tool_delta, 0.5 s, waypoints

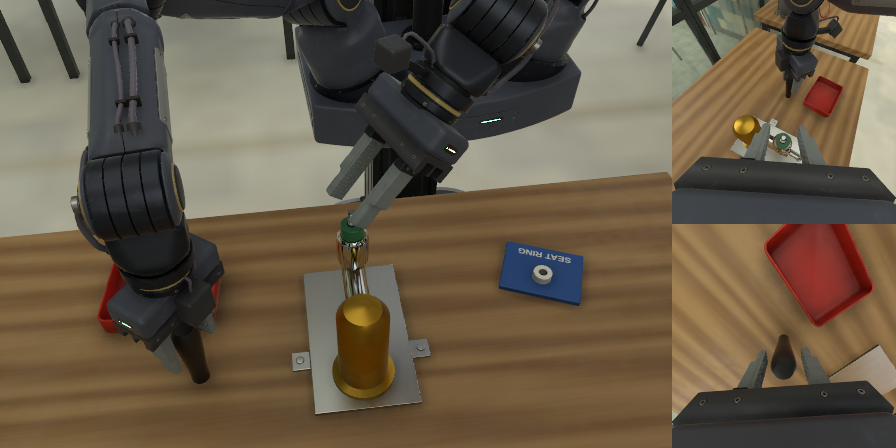R -182 585 377, 0 100 0, 51 0 86, 48. L -1 456 458, -61 72 -33, -48 0 88, 39. Camera 658, -3 73 68, 100 4 0

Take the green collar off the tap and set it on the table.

R499500439 L477500521500500500500
